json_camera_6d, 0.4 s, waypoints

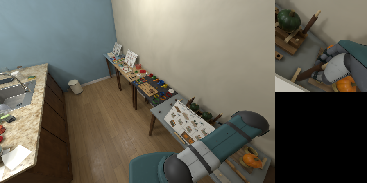R 748 368 814, -7 76 64, 89 -24 38, 16, tips 16 30 124, 24 60 125, 7 62 126. Base. Camera 1033, 0 -73 -68
{"arm": {"position": [0.748, 0.368, 0.814], "rotation": [-0.444, -0.603, 0.663, 0.893, -0.239, 0.381], "gripper": 0.016, "thumb": [0.016, 0.030, 0.124], "index": [0.024, 0.060, 0.125], "middle": [0.007, 0.062, 0.126]}, "base": [0.000, 0.000, 0.000]}

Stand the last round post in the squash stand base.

{"arm": {"position": [0.789, 0.290, 0.895], "rotation": [-0.532, -0.573, 0.624, 0.847, -0.357, 0.394], "gripper": 0.002, "thumb": [0.016, 0.048, 0.118], "index": [0.022, 0.053, 0.122], "middle": [0.006, 0.052, 0.122]}, "base": [0.000, 0.000, 0.000]}
